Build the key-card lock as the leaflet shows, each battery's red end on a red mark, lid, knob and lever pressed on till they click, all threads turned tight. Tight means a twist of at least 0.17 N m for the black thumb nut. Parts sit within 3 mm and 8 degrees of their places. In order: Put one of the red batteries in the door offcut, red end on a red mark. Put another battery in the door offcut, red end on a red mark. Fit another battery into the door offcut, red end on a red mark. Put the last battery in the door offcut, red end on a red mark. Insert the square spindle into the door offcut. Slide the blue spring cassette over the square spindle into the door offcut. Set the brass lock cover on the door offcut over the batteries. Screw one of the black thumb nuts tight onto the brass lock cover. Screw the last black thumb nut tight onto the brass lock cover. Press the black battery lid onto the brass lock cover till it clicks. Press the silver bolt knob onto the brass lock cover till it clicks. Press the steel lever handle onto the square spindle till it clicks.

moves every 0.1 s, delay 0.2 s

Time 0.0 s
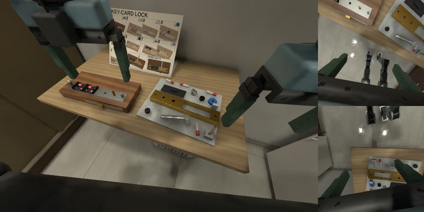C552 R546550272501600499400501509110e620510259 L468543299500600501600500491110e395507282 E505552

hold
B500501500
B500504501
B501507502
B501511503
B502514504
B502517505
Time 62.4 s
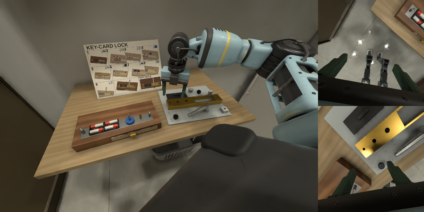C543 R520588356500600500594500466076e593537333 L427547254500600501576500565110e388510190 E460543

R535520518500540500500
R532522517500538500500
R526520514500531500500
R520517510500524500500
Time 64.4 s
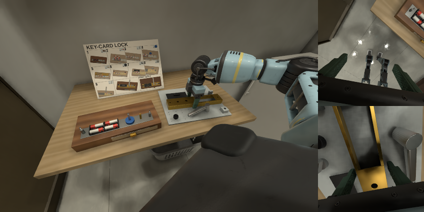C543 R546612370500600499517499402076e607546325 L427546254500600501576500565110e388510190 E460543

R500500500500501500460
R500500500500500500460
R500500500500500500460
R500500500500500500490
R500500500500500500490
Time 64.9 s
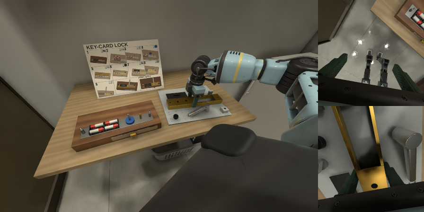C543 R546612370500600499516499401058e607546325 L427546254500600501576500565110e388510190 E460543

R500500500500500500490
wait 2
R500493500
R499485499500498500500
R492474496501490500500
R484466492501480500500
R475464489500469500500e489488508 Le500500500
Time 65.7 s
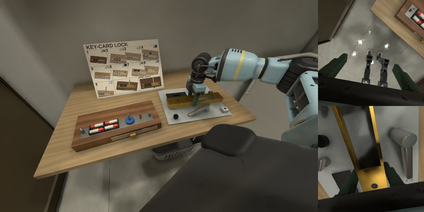C543 R546608369500600499520499402058e607546324 L427546254500600501576500565110e388510189 E460543

R470469486500462499500e484487510
R467472484500459499500e482488511
R467476483500459500500e480490511
R465480482500459500500e478489511
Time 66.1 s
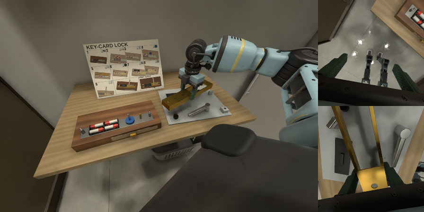C543 R535594364501600500564499424058e603541327 L427546254500600501576500565110e388510189 E460543

R464484482500459500500e474490512
R462487482500458500500e474490511
R461491481500458500500e471491511
R460494480500459500500e470492510
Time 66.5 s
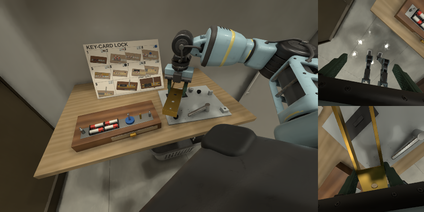C543 R519586356501600500597499477058e593537332 L427546254500600501576500565110e388510189 E460543

R460497480500459500500e468492509
R459499480500459500500
R459499480500459500500
R459499479500459500500
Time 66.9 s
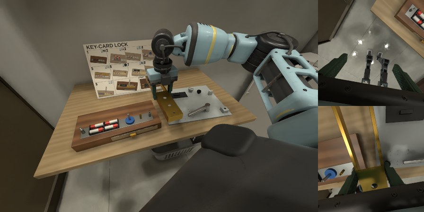C543 R502585348501600500591499541058e579533337 L427546254500600501576500565110e388510189 E460543

R459498479500459500500
R459499480500459500500e460496501
R460499480500459501500e462496499
R461500480500460501500
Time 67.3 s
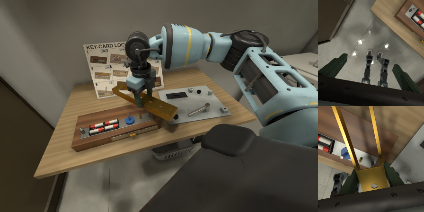C543 R484585339501600500549499587058e562532339 L427547254500600501576500565110e388510189 E460543

R463501481500462500500
R469503484500467500500
R476504488500474501500
R485504493500483501500
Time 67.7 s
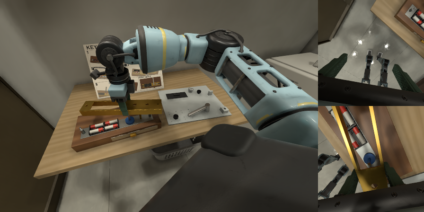C543 R467586331501600500491500600058e545532338 L427547254500600501576500565110e388510189 E459543

R491503496500490500500
R496501498500495500500
hold
hold
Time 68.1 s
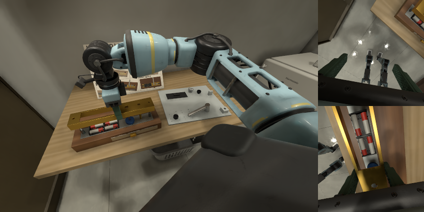C543 R461588328501600500467500595058e537534337 L427547254500600501576500565110e388510189 E459543

hold
R501504500
R501511500
R501517500
R500518500
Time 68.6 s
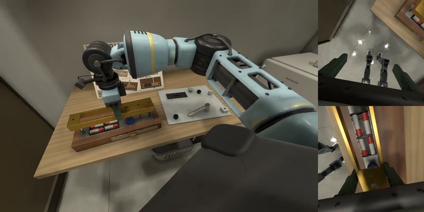C543 R461589328501600500467500594058e537534337 L427547254500600501576500565110e388510189 E460543

R500516500
R500513500
R500512499e499502500
R500512499
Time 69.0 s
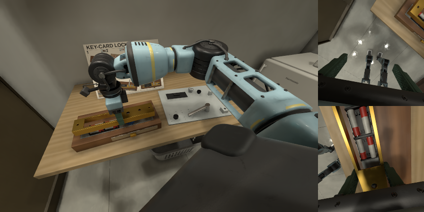C543 R461597328501600500467500594058e537538337 L427547254500600501576500565110e388510189 E460543

R500509500
R500508500
hold
hold
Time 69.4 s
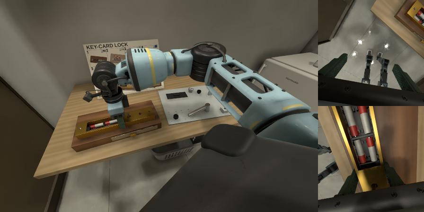C543 R461602328501600500467500594058e536540338 L427546254500600501576500565110e388510189 E460543

R501499500
hold
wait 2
R500500500500500500512
hold
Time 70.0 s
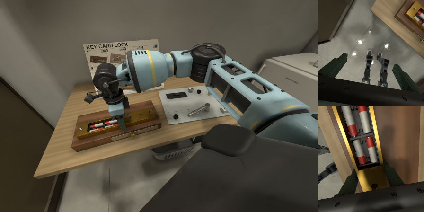C543 R461603328501600500467500594058e537541338 L427546254500600501576500565110e388510189 E460543

hold
hold
R500497500
R500490500
R503478501
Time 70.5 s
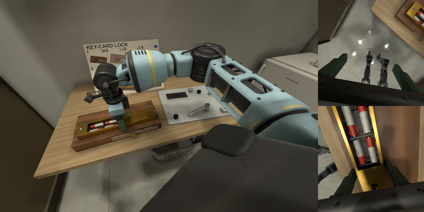C543 R461603328501600500467500594070e536541338 L427546254500600501576500565110e388510190 E460543

R508466502500498500500
R515458503500496500500
R523456506500495500500
R532461508500494500472
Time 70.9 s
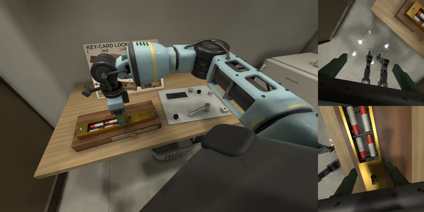C543 R463594328501600500466500594070e539537338 L427546254500600501576500565110e388510189 E460543

R540469509500494500500e537487502
R545480511500494499500e544491501
R549493512500494499500
R550505512499495499500
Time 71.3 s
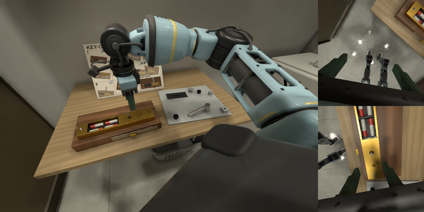C543 R476577331500600500458500591047e552530339 L427546254500600501576500565110e388510189 E460543

R548516512499496500500
R545525511500497500500
R540532510
R536537508
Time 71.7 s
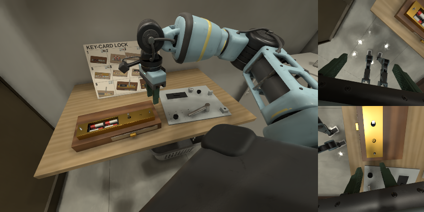C543 R497578336500600500451501587042e573533338 L427547254500600501576500565110e388510189 E460543

R532539508
R528537507
R523531506
R516523504500499500500e515505493
